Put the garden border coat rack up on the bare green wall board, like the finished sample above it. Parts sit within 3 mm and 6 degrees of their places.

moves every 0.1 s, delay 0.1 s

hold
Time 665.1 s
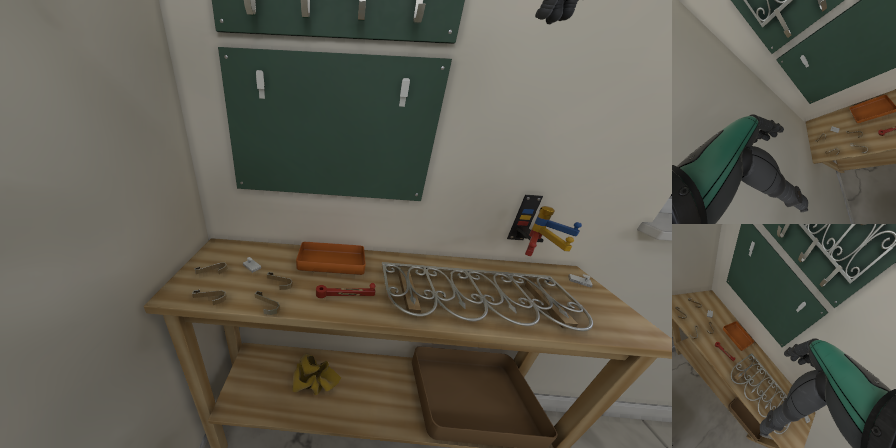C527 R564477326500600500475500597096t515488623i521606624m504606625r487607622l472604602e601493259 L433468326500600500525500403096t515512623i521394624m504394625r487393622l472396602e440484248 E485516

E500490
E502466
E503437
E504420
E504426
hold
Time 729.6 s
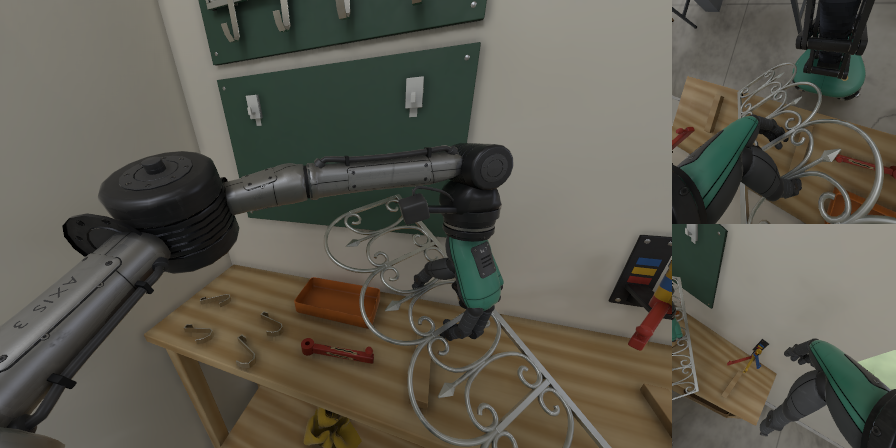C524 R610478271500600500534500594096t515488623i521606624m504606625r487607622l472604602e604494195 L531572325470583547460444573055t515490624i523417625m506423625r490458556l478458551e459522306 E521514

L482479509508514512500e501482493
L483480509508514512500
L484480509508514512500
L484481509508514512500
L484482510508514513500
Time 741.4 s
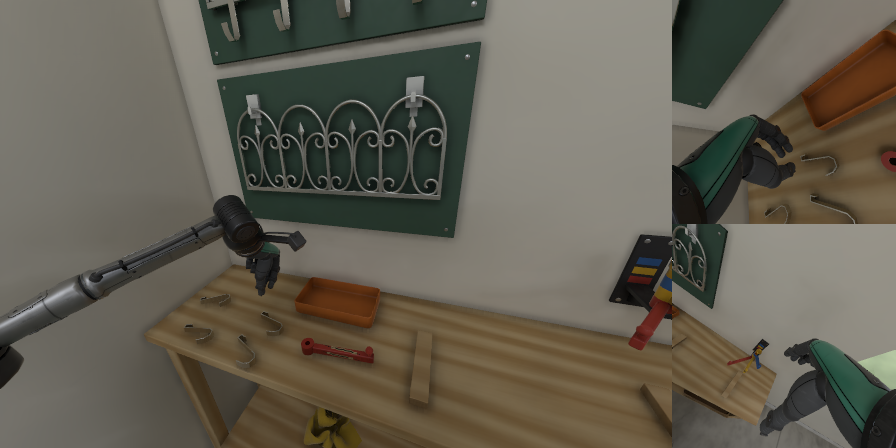C524 R610478271500600500534500594096t515488623i521606624m504606625r487607622l472604602e604494195 L451591364481598494487492401013t515467625i524439625m506439625r490459566l478461560e393553288 E521514

L495518490504492489500
L497513493502495493500
L499507497501498496500
hold
hold
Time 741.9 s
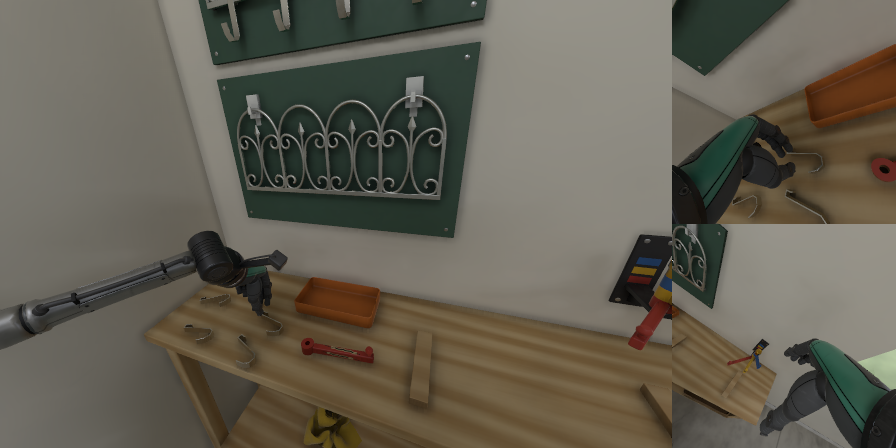C524 R610478271500600500534500594096t515488623i521606624m504606625r487607622l472604602e604494195 L450599360500600500499500400013t515467625i524439625m506439625r490459566l478461560e385550278 E521514

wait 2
L504507495
L509515491
L512523488
L512526489
L508524492
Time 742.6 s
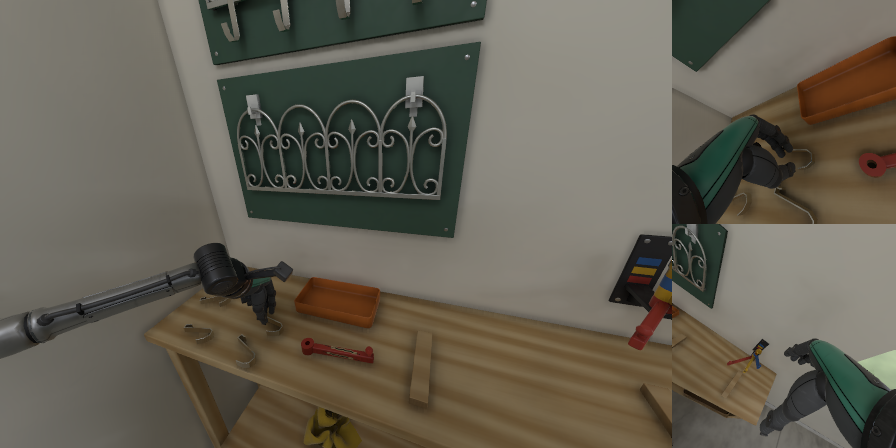C524 R610478271500600500534500594096t515488623i521606624m504606625r487607622l472604602e604494195 L453605357500600500499500400013t515467625i524439625m506439625r490459566l478461560e385552279 E521514

L504518497
L501513499
L500509500
L500506500
hold
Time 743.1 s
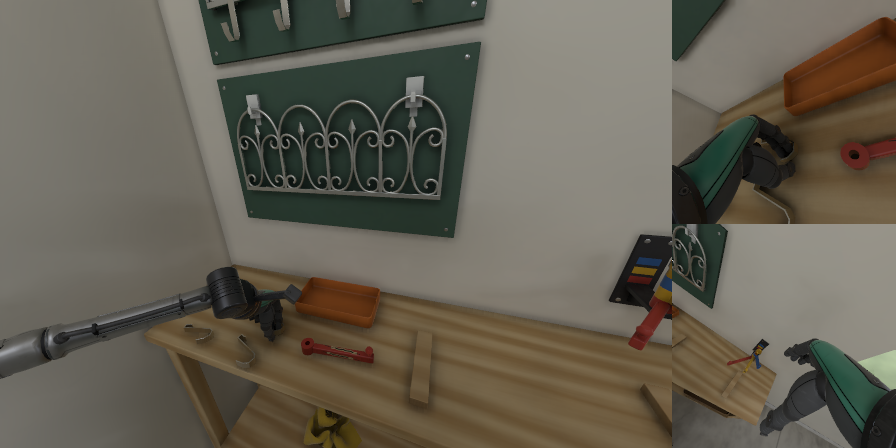C524 R610478271500600500534500594096t515488623i521606624m504606625r487607622l472604602e604494195 L455614355500600500499500400014t515468625i524439625m506439625r490459566l478461560e386555279 E521514

L499503500
hold
hold
L500502500
L500501500t500496500i500502500m500503500
Lt500494500i500504500m500505500
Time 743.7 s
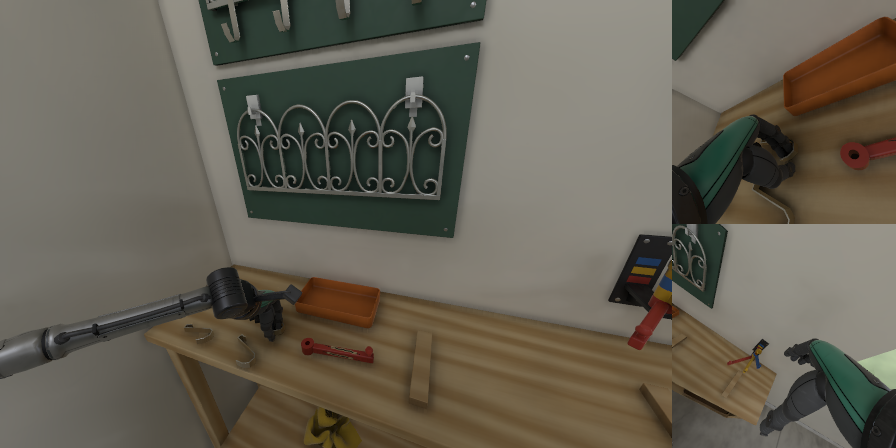C524 R610478271500600500534500594096t515488623i521606624m504606625r487607622l472604602e603494195 L455614355500600500499500400013t515467625i524439625m506439625r490459566l478461560e386555279 E521514

Lm500505500
Lt501493499i500504500m500505500
Lt501493499i500504500m500505500
Li500504500m500505500
Lt500499500i500505500m500500499
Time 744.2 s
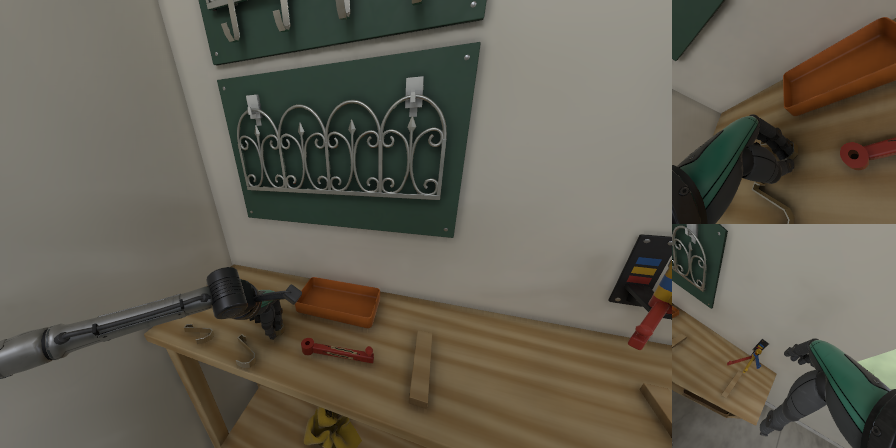C524 R610478271500600500534500594096t515488623i521606624m504606625r487607622l472604602e603494195 L455614355500600500499500400001t515461625i524445625m507446626r490459566l478461560e386555279 E521514

Lt500495498i499501499m500502498
Lt501489496i499503498m499504497r500500498l501500498
Lt502483494i498505497m499508497r500500497
L499500500t502483494i499507498m499508497l501500497
L499498500r500500497
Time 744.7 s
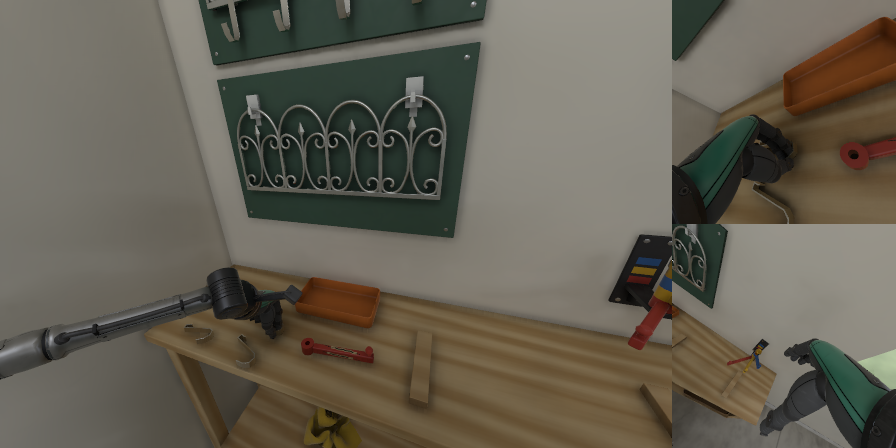C524 R610478271500600500534500594096t515488623i521606624m504606625r487607622l472604602e603494195 L455614355500600500499500400000t515460624i523445625m506447625r490459564l479461558e386555279 E521514

L499495501t501485494i499507497r500500497l501500497
L500491500i498507497
L500488500t501487496i498505498m500507497r500500497l500500498
L500487500t501490496i499504498m500506497l500500498
L500487500r499500497l500500498
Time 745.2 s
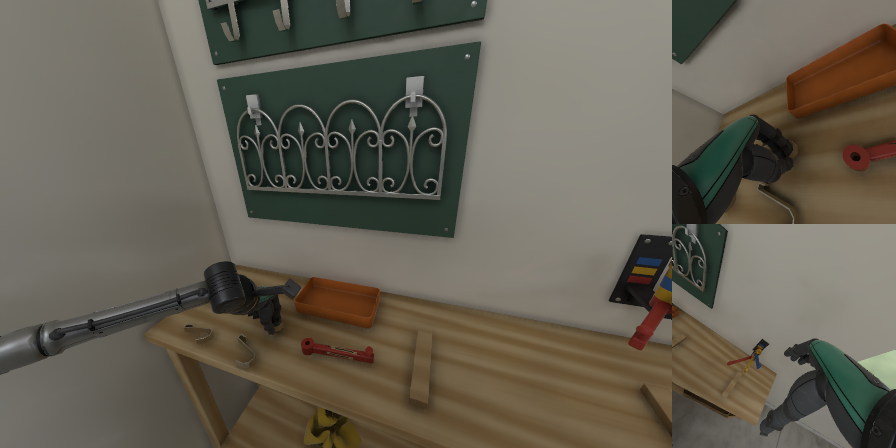C524 R610478271500600500534500594096t515488623i521606624m504606625r487607622l472604602e603494195 L455610355500600500499500400000t515460624i523445625m507447626r491460560l479461554e386554279 E521514

L500489500i499505498l500499498e500494501
L500492500r500499498
hold
hold
L500499500r499499499l500499499
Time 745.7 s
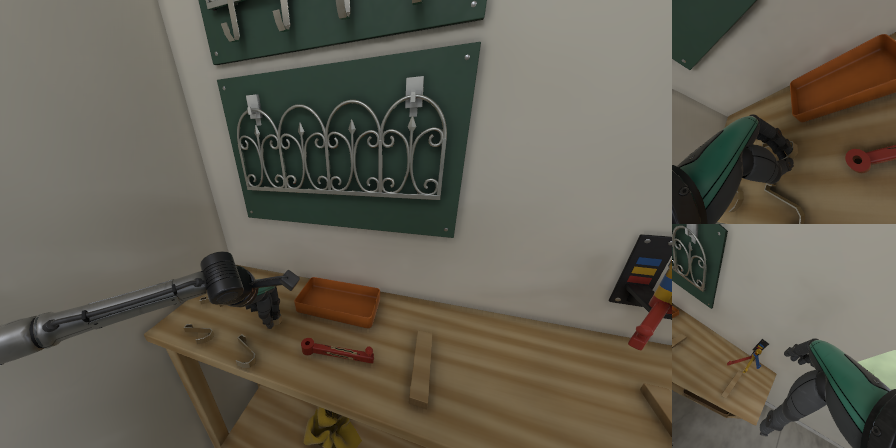C524 R610478271500600500534500594096t515488623i521606624m504606625r487607622l472604602e603494195 L455606355500600500499500400000t515460624i523445625m507447625r490459557l479459551e386552279 E521514

hold
L500499500500500501500
L499497501502501504500r500499499l500499500
L497493503504501508500
L495488506506502513500
L493483510508502517500
L492477515510503521500
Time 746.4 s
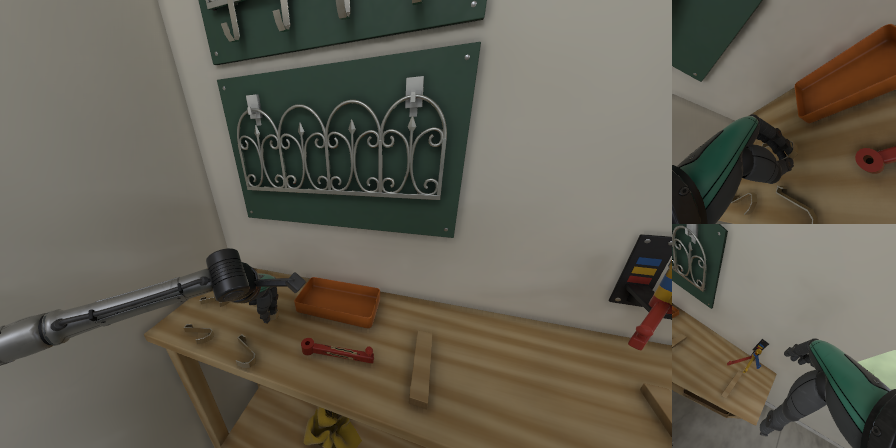C524 R610478271500600500534500594096t515488623i521606624m504606625r487607622l472604602e604494195 L453603357487599506496506400000t515460624i523445625m507447625r490458556l478458551e387553281 E521514

L492473519512503524500
L493471522512503525500t501489496m499506497r500499500
L494471524512502525500t501487496i499506498m499507497
L495470525512502525500t501486495i499507498m499508496
L496470526512502525500t501485495
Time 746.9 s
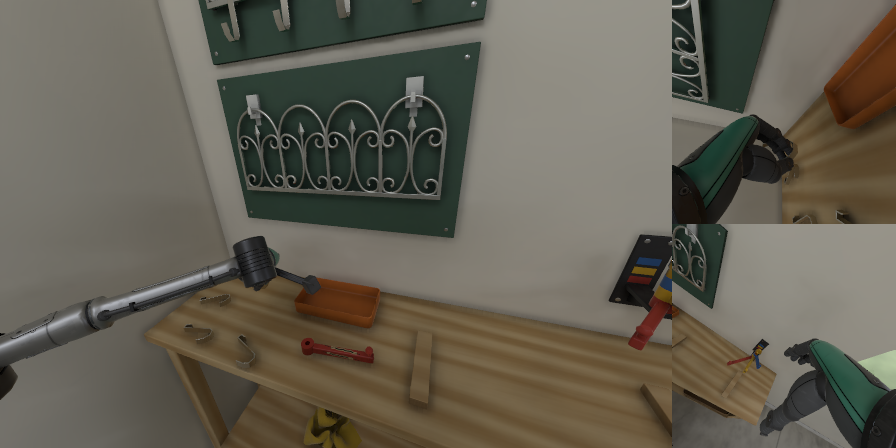C524 R610478271500600500534500594096t515488623i521606624m504606625r487607622l472604602e604494195 L447588368449582526486522403000t515460624i523445625m507447625r490457556l478458551e394556288 E521514

L498470527513502525500
L500471528513501525500i499507497e518498515
L501472528513501525500
L502471527513501525500
L503473525512500524500
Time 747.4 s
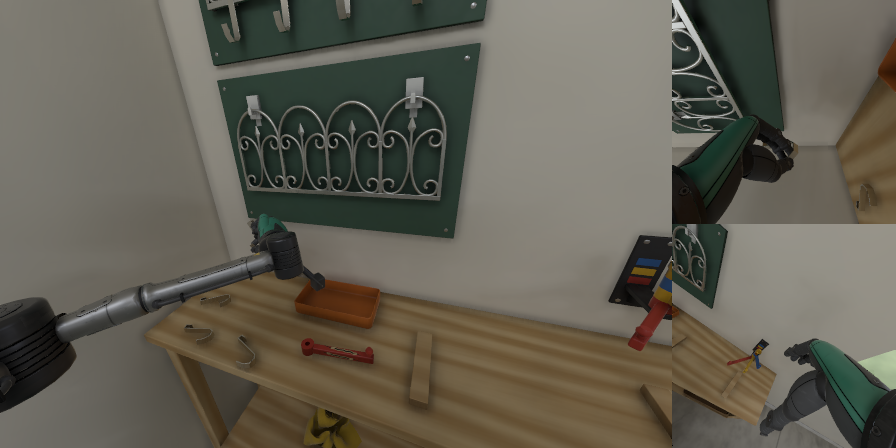C524 R610478271500600500534500594096t515488623i521606624m504606625r487607622l472604602e604494195 L446572383421545541472533410000t515460624i524446625m507447625r490457556l478458551e404556296 E521514

L503473524513500524500
L502475520512499522500
L501478516511499519500
L501482511508499514500
L500488506506500509500
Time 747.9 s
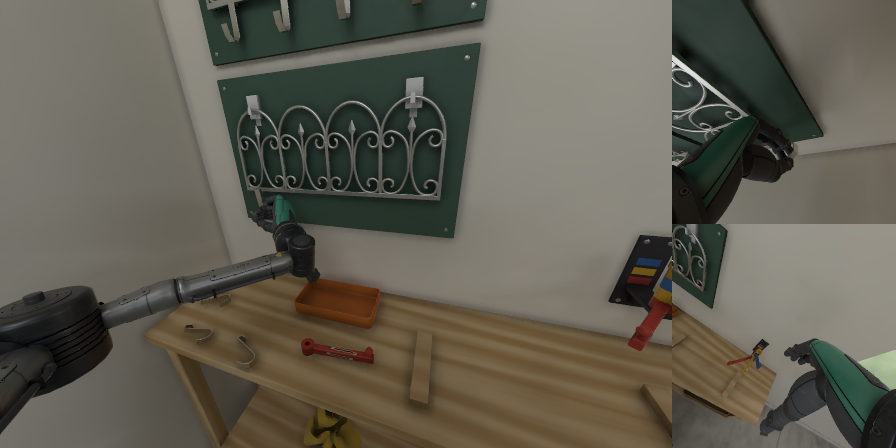C524 R610478271500600500534500594096t515488623i521606624m504606625r487607622l472604602e604494195 L447557394410503544460537416000t515460624i524446625m507447625r490457556l478458551e412556301 E521514

L500494502503500505500
hold
L500499500
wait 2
L501500503499500502500
L503500506499500504500
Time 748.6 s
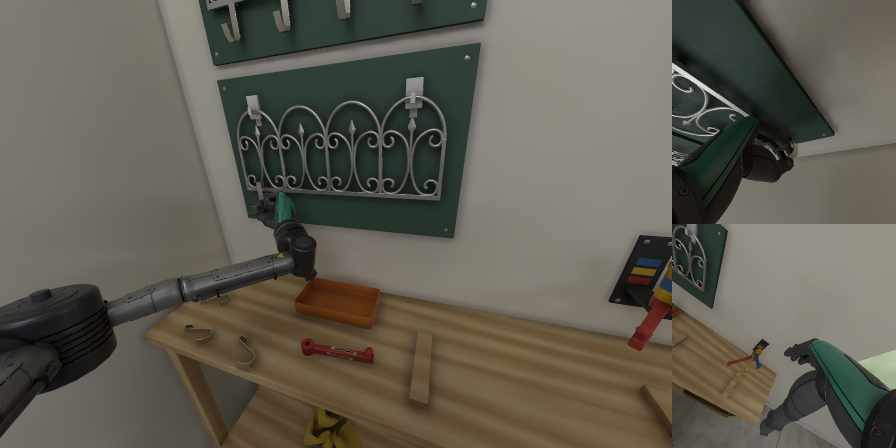C524 R610478271500600500534500594096t515488623i521606624m504606625r487607622l472604602e604494195 L447555395410496544458538417000t515460624i524446625m507447625r490457556l478458551e413556302 E521514

L504500508
L503501507
L503501507
L502501506500501500500
L502500506499501501500
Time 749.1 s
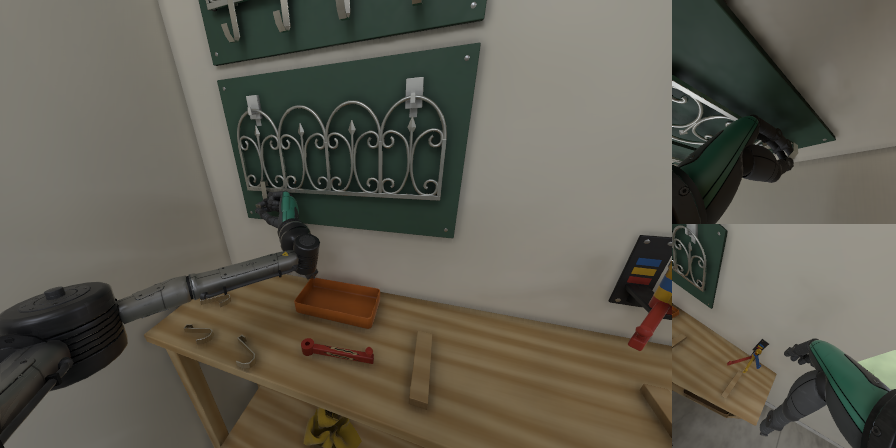C524 R610478271500600500534500594096t515488623i521606624m504606625r487607622l472604602e604494195 L448555398410493544457535417000t515460624i524446625m507447625r490457556l478458551e416556303 E521514

L502500505498500501500e504496502
L502502503
L500504501t501487495i498505498m499507496
L500507499t501490496i499504498m499506497r500500499
L499507499
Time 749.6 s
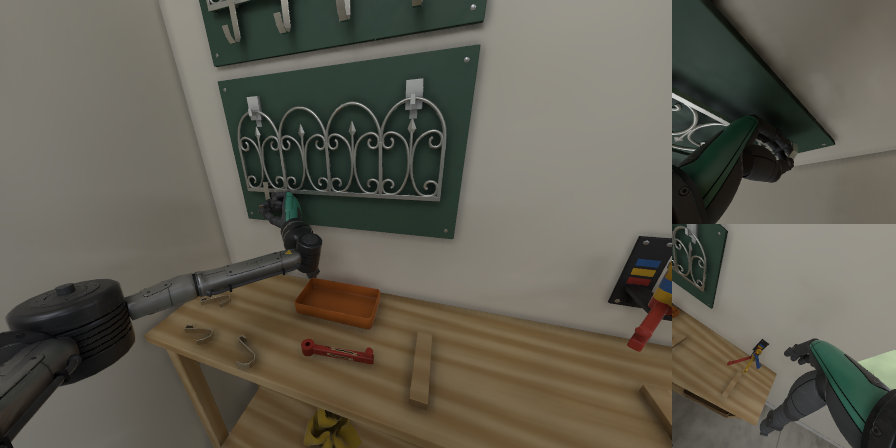C524 R610479271500600500534500594096t515488623i521606624m504606625r487607622l472604602e604494195 L449556401410493544456534417000t515460624i524445625m507447625r490457556l478458551e418556304 E521514

L499506499501500499500
L499505499502500499500
L500504499
L500502499
hold
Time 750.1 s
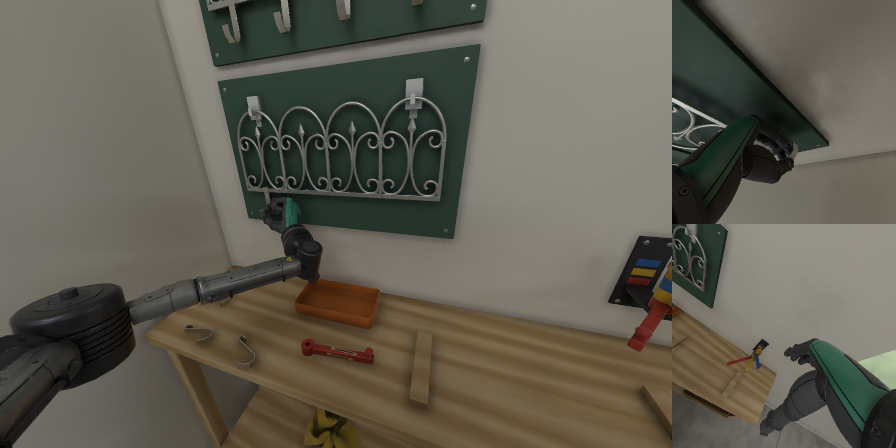C524 R610479271500600500534500594096t515488623i521606624m504606625r487607622l472604602e604494195 L449559400411493544456535417000t515460624i524445625m507447625r490457556l478458551e418557304 E521514

hold
Lt500495499i499502500m499503499
Lt500499500i500501500m500501500
Lt500501500i500499500m500499500
Lt500501500i500498500m500498500
Lt500502499i500497499m500498499
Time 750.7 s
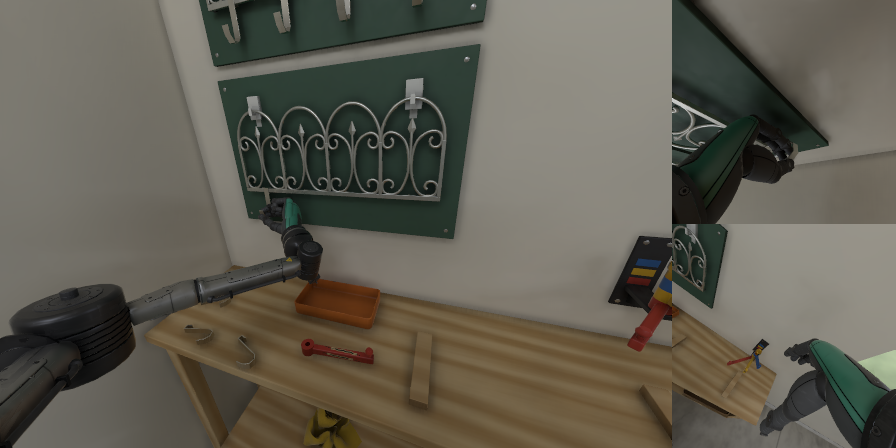C524 R610479271500600500534500594096t515488623i521606624m504606625r487607622l472604602e604494195 L449560400411493544456535417002t515462625i524445625m507446626r490457556l478458551e418557304 E521514

Lt500503500i500497500m500497500
Lt500508500i500492500m500491500r500502504l501502502
Li500494501r500501504l500501502
Lr500502507l501502506
Ll500500504
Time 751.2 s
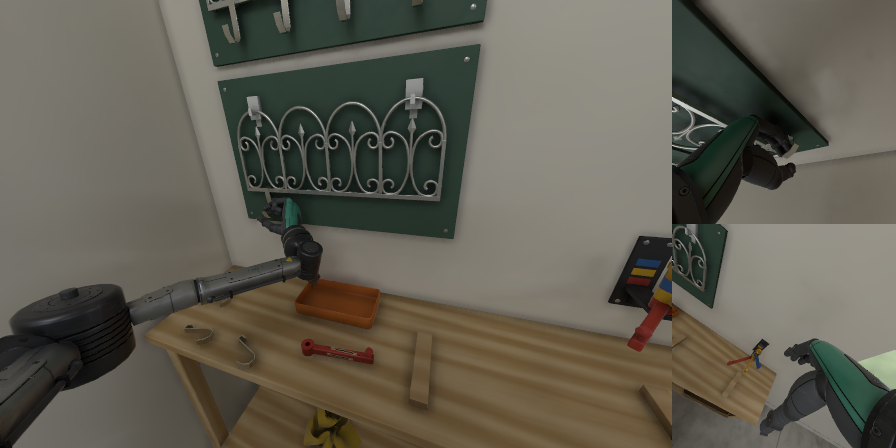C524 R610479271500600500534500594096t515488623i521606624m504606625r487607622l472604602e604494195 L449560400411493544456535417017t515469624i524437625m507437625r490458559l478459553e418557304 E521514

Li500499500r500500504l500501502
Lr500500502l500500502
Lr500500502
hold
Lr500500502l500500501
Ll500500501
hold
L504500498
L510500495l501501501
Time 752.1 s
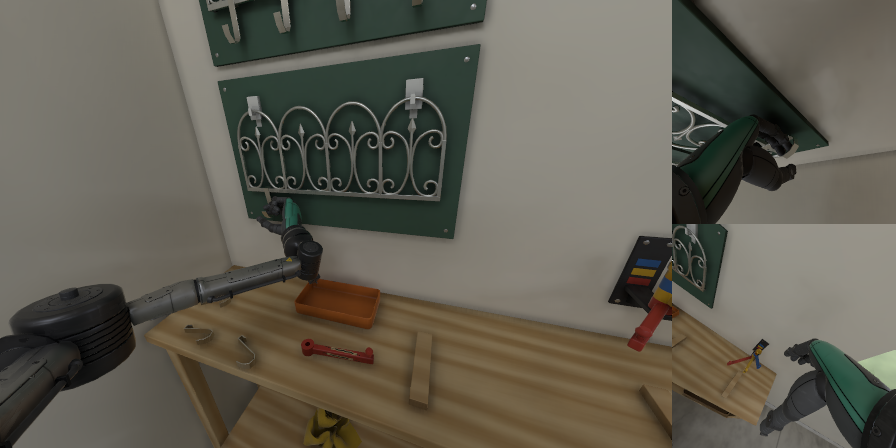C524 R610479271500600500534500594096t515488623i521606624m504606625r487607622l472604602e604494195 L449560400411493544456535417020t515470624i524436625m507436626r490459566l478460559e418557304 E521514

L514501492499500499500
L514501491498500496500
L507502488496500491500t500499500i500501500m500501500
L496506484493499485500t500494499i499503500m500503499r500500499l500500499
L482511477492498479500t500498500i500502500m500503500l500499500e477497491
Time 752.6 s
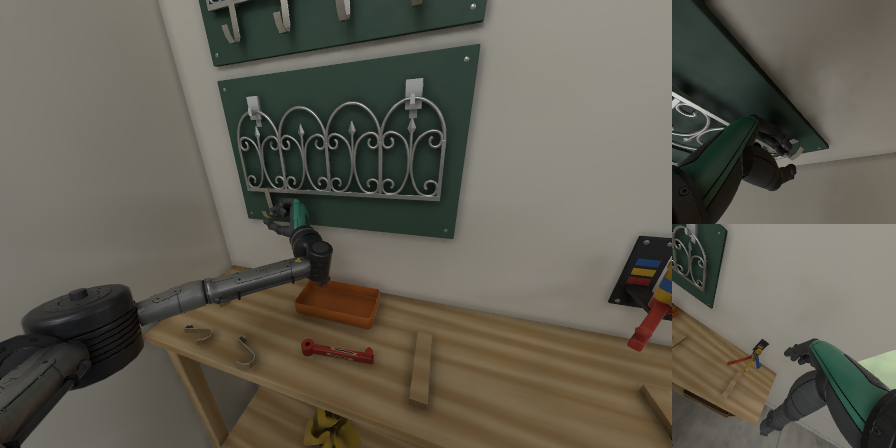C524 R610479271500600500534500594096t515488623i521606624m504606625r487607622l472604602e604494195 L454561396410500544458535416019t515470624i524436625m507436626r490459566l479461560e420558304 E521514

L471516472491497476500t500497499m500502499
L463520470491496475500t501492498i500504499m500505499r500500498l500500498
L460522470491495474500t500499500i500501500m500501500r500501500l500501500
L461523471492494474500t500495499i499503499m500503499r500500499l500500499
L464522473493493474500t499505502i500499501m500498501r500500501l500500501
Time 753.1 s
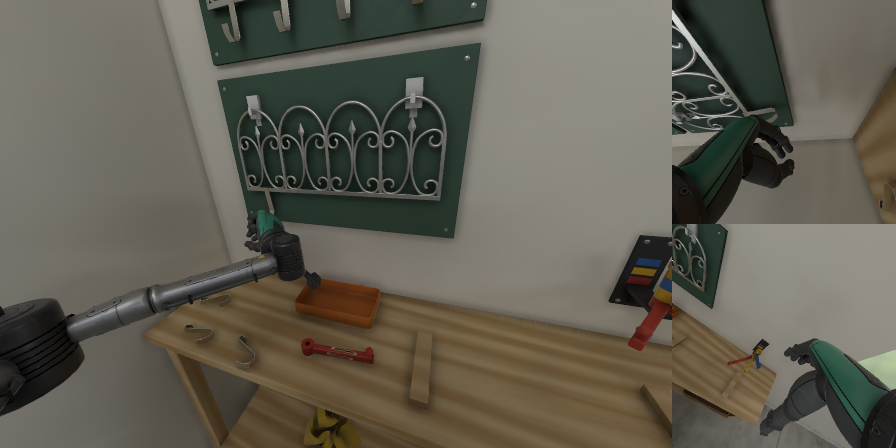C524 R610478271500600500534500594096t515488623i521606624m504606625r487607622l472604602e604494195 L440571382417542537477536409007t516463623i524440625m507441624r490460565l479461558e403557296 E521514

L467522475493492474500t499504501
L470521478493492474500
L472520480493491474500
L475520481494491475500
L477519481494490475500
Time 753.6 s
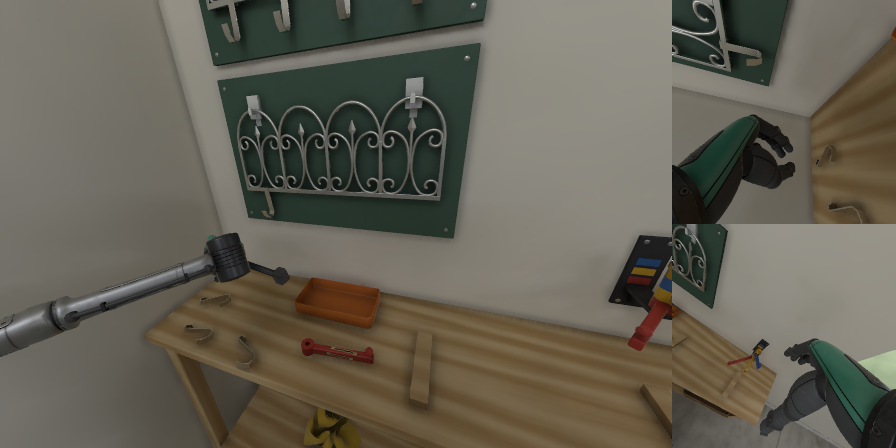C524 R610478271500600500534500594096t515488623i521606624m504606625r487607622l472604602e604494195 L424584370442579521504529404013t515467624i524439626m507440625r490460566l478461559e387552282 E521514

L477519482494489475500
L477518483495489475500
L477518484495489476500
L480516485495490479500
L483513488496492483500
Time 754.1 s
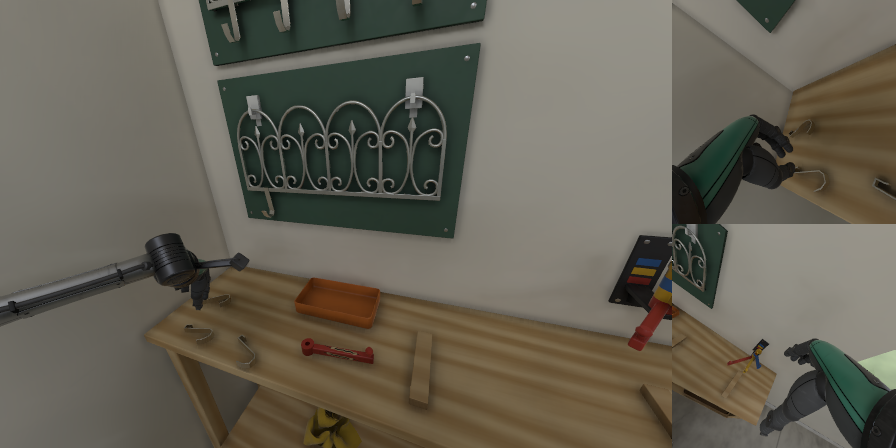C524 R610478271500600500534500594096t515488623i521606624m504606625r487607622l472604602e604494195 L414594360479598506531512406013t515467624i524439626m507439625r490460566l478461559e378542267 E521514

L487510491498494488500
L490507493498496492500e496495488
L494504495499498495500e498500493
hold
L499500500
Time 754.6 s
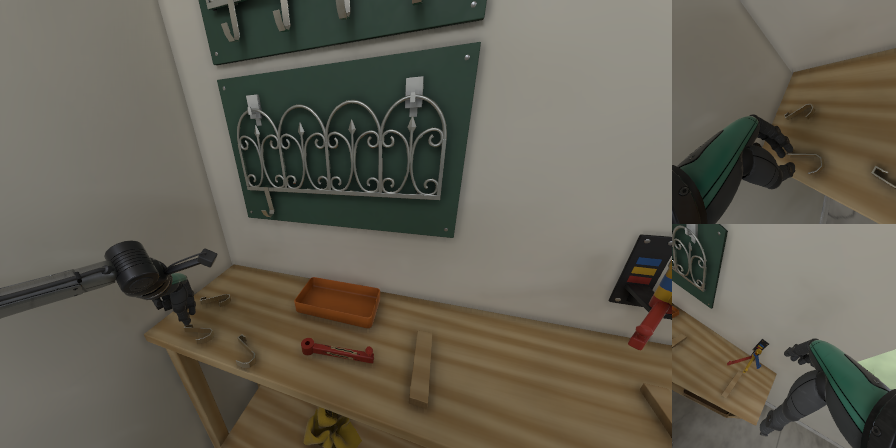C524 R610478271500600500534500594096t515488623i521606624m504606625r487607622l472604602e604494195 L409599355499600500542501409013t515467624i524439626m507439625r490460566l478461559e376537260 E521514

L500500500500500500500
L500500500
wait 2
L506507498
L512515495499500500500
L516523494
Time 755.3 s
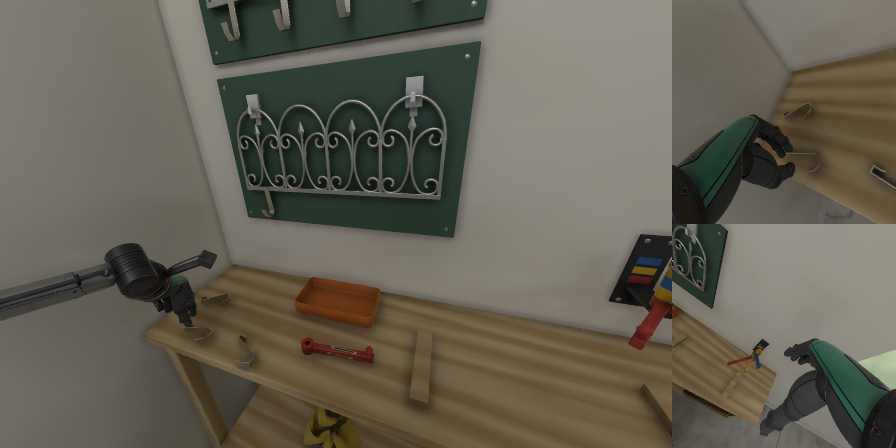C524 R610478271500600500534500594096t515488623i521606624m504606625r487607622l472604602e603494195 L410601355500600500542500409013t515467624i524439626m507439625r490460566l478461559e376537260 E521514

L516526494
L511524496500501500500
L504518498
L500513499
L500510500
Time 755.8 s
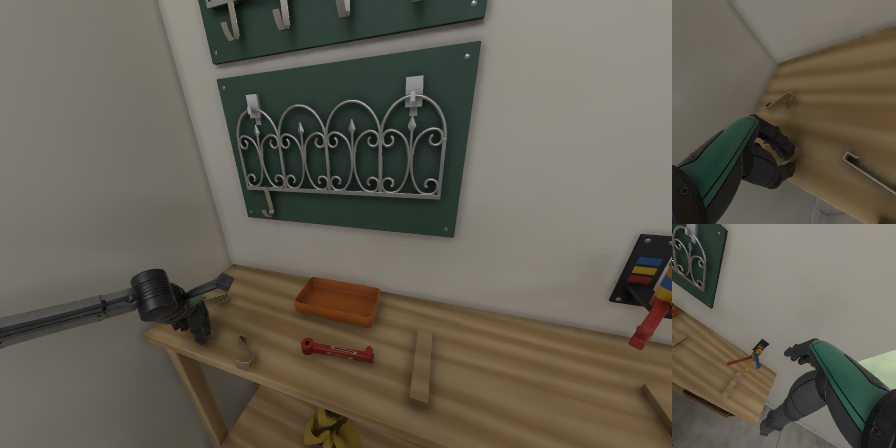C524 R610478271500600500534500594096t515488623i521606624m504606625r487607622l472604602e603494195 L415612353500600499541500409013t515467624i524439626m507439625r490460566l478461559e377540263 E521514

L500505500
Li500499500
L500503499
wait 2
L500502499
L500501500t500497500i500502500m500503500
Lt500495500i500505500m500505500
Lm500505500
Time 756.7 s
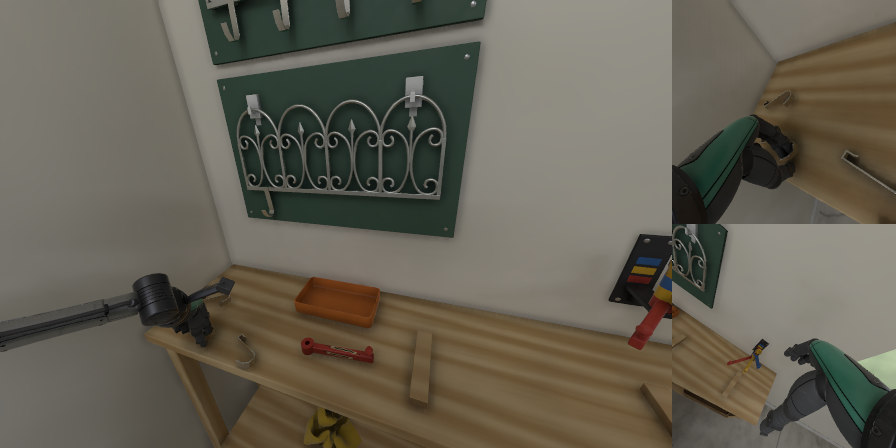C524 R610478271500600500534500594096t515488623i521606624m504606625r487607622l472604602e603494195 L415613353500600500541500409012t515467624i523440625m507440625r490460566l478461559e377540264 E521514

L500501499t500496500i500506500m500505500
Lt500496500i500506500m500505500
Lt500496500i500506500m500505500
Lt500497499i500502499m500502499
Lt501491496i499504497m499504497r500500498l501500499
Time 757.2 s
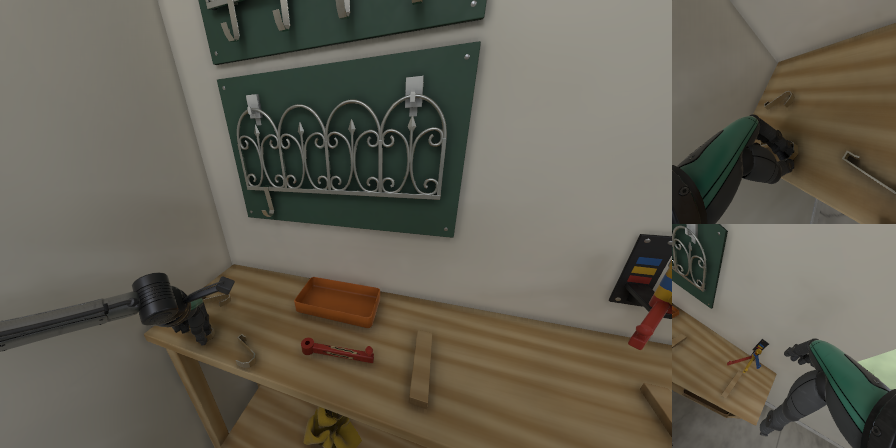C524 R610478271500600500534500594096t515488623i521606624m504606625r487607622l472604602e603494195 L415613353500600500541500409001t515462625i524446626m507447626r490460566l478461559e377540264 E521514

Lt502485494i498506497m499506496r500500497l501500497
Lt502484494i498507497
L500500499m499507497r500500497l501500497
L500498499t502486495r500500497l501500498
L500495500l500500498
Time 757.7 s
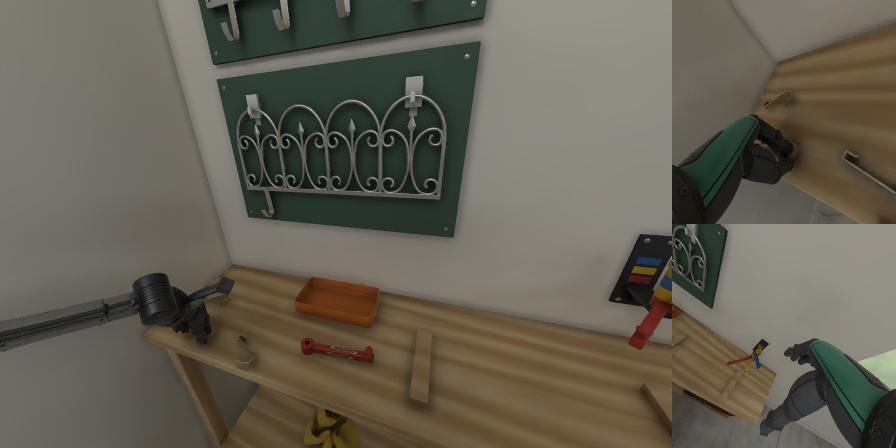C524 R610478271500600500534500594096t515488623i521606624m504606625r487607622l472604602e603494195 L415613353500600500541500409000t515460624i524446625m506447625r490460562l479461556e377540264 E521514

L500491501r500500497l500500498
L500489500t501491497i499505498m500505498l500500498
L500487499r500499497l500499498
L500487500m500505497l500499498
L500488501
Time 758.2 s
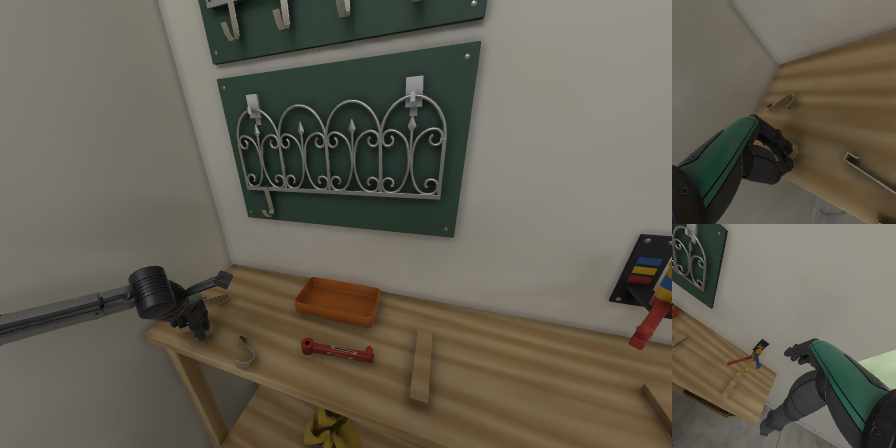C524 R610478271500600500534500594096t515488623i521606624m504606625r487607622l472604602e603494195 L415609352500600500541500409000t515460624i524446625m506447626r491460558l479461553e377539263 E521514

L500492501r499499499l500499499
L500496500
hold
Lr500499499l500499499
hold
L500499500
L502495500501501503500
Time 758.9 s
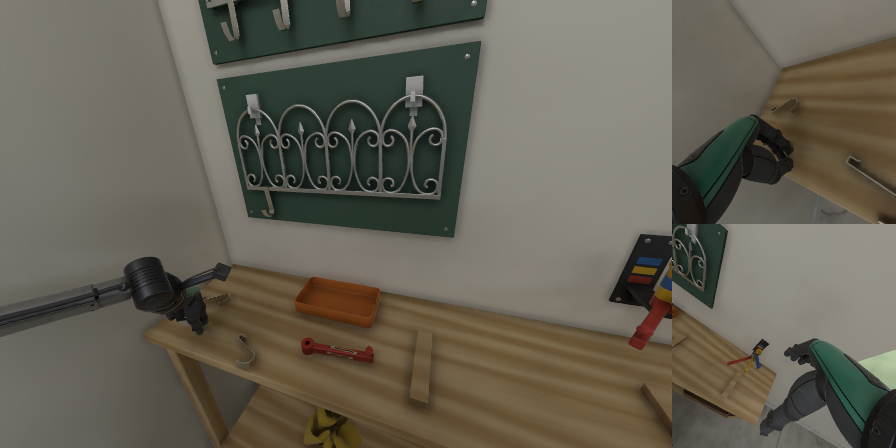C524 R610478271500600500534500594096t515488623i521606624m504606625r487607622l472604602e603494195 L415606353500600500541500409000t515460624i524446625m506447625r490458556l478458551e376539262 E521514

L505489501501503507500
L511483503502506511500
L515477504503508515500
L519472505504509519500
L523468507504510522500
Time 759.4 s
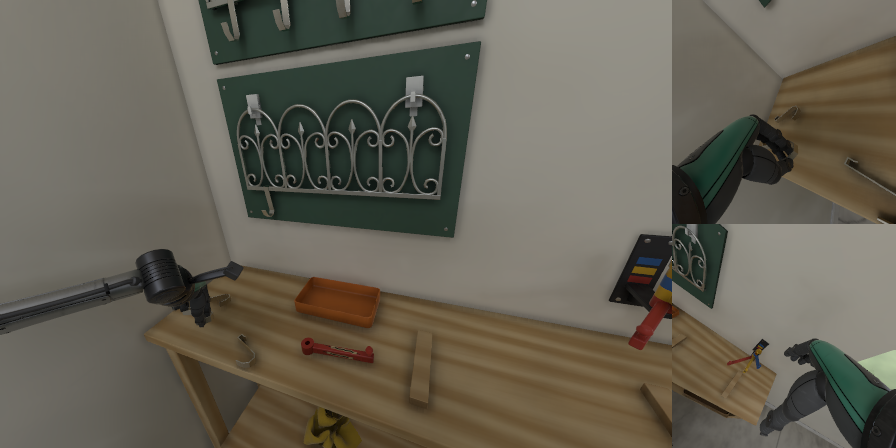C524 R610478271500600500534500594096t515488623i521606624m504606625r487607622l472604602e604494195 L418600354486599503534508406000t515460624i524446625m506447625r490458556l478458551e378541265 E521514

L526467509505510523500t501490496r500499500
L528468510505510524500t501488496i499506498m500506497
L530470511506509525500t501487495i498507497m500507496
L532471512506509525500t501486495e527516534
L533473513507508524500
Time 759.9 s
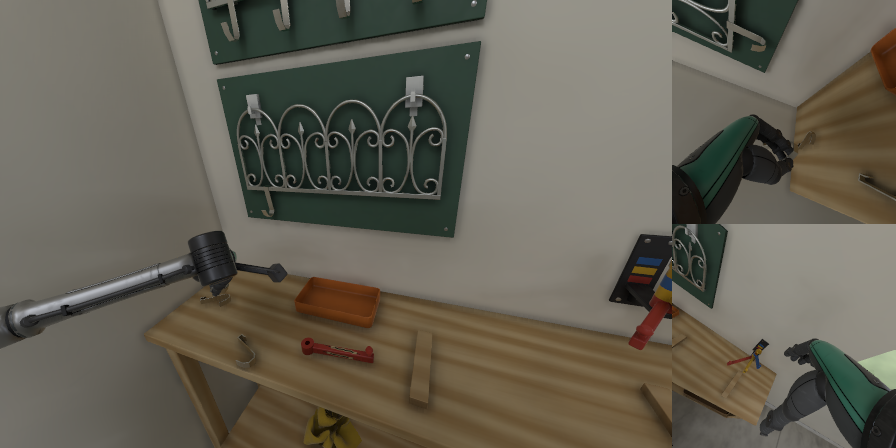C524 R610478271500600500534500594096t515488623i521606624m504606625r487607622l472604602e603494195 L430583359449584516511525404000t515460624i524447625m507447625r490457556l478458551e386550280 E521514

L534474515507507524500
L536478516507506525500
L537478518508506525500
L539479520509505525500
L540480521510505524500
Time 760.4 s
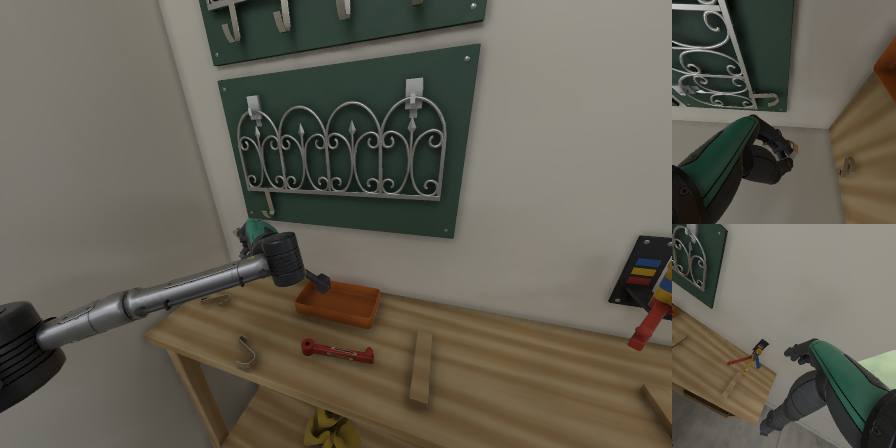C524 R610478271500600500534500594096t515488623i521606624m504606625r487607622l472604602e604494195 L447569367421553532486536408000t514460624i523447625m507447625r490457556l478458551e404557296 E521514

L541482523510504524500e540498521
L541483524510503523500e540495519
L538484522510503521500
L533487519509503517500
L523490515506502512500
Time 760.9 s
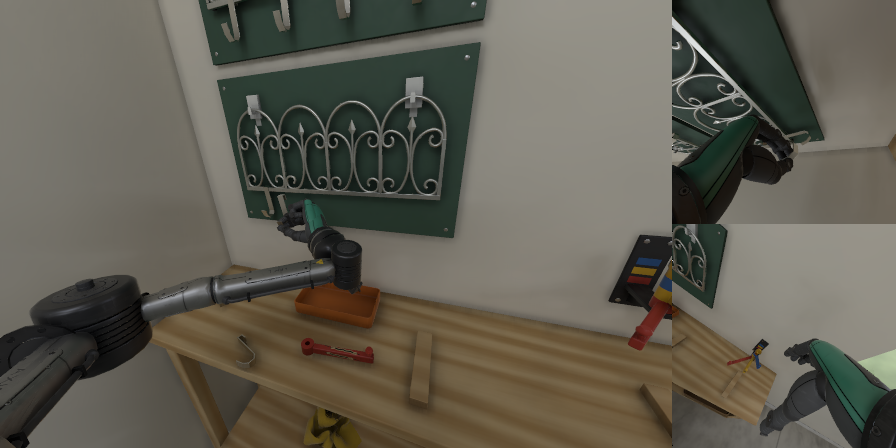C524 R610478271500600500534500594096t515488623i521606624m504606625r487607622l472604602e603494195 L467558379410511542465540415000t514460624i523447625m507447625r490457556l478458551e424556306 E521514

L515493510504501508500
L507496505
L503499502501501501500
L500500500
hold
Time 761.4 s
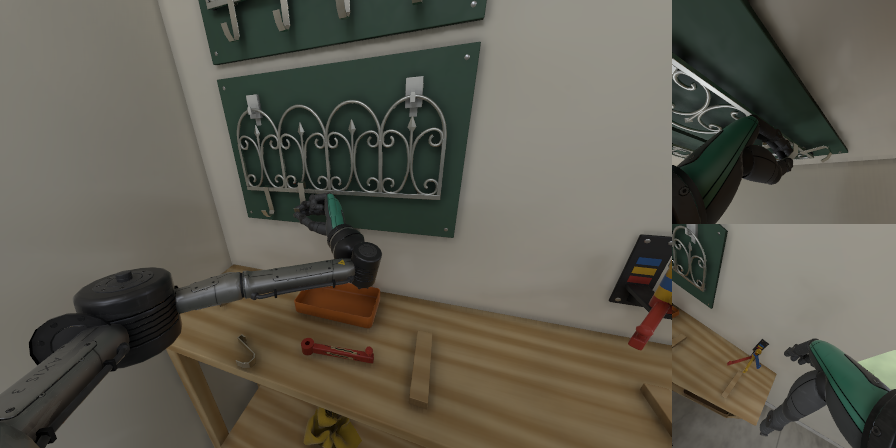C524 R610478271500600500534500594096t515488623i521606624m504606625r487607622l472604602e603494195 L475554384410496544459541419000t515460624i523447625m507447625r490457556l478458551e432555308 E521514

hold
hold
L501501503501500502500
L502503507501501503500
L503503508
L502502507
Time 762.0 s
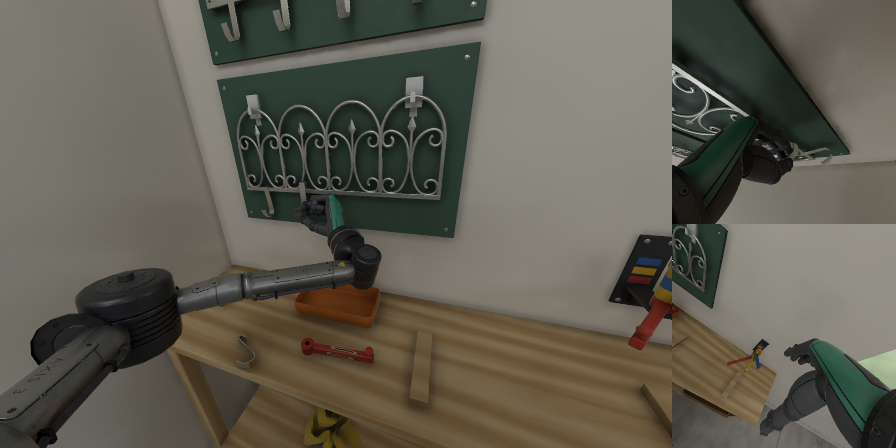C524 R610478271500600500534500594096t515488623i521606624m504606625r487607622l472604602e604494195 L475555385411494544457541419000t515460624i523447625m507447625r490457556l478458551e432556308 E521514

L502501507
L502501507
L503500506499500500500
L502500505498500501500
L501502503
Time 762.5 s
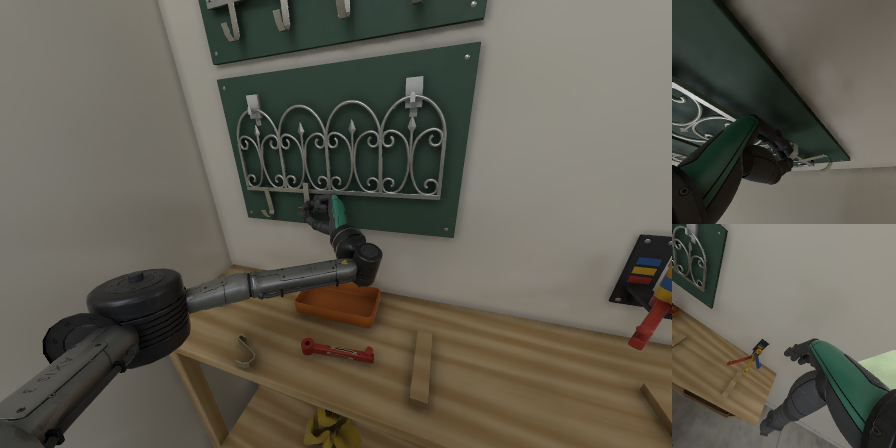C524 R610478271500600500534500594096t515488623i521606624m504606625r487607622l472604602e604494195 L477556389411493545457540419000t515460624i523447625m507447625r490457556l478458551e435556309 E521514

L500504500
L500506499t502491497i500504499m499505498
L499507498
L499507499501500500500
L499506499502500499500t501491497i499505498m499506497
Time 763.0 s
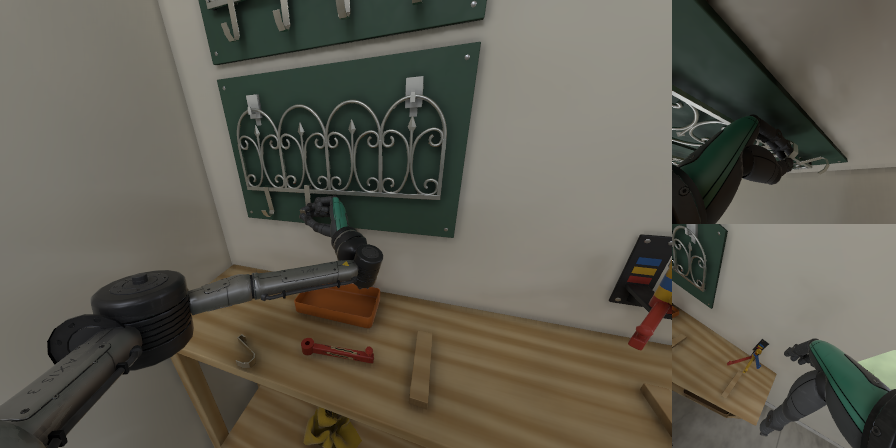C524 R610478271500600500534500594096t515488623i521606624m504606625r487607622l472604602e603494195 L477558389411493545456539419000t515460624i524446626m507446625r490457556l478458551e436557309 E521514

hold
L500501499
hold
hold
hold
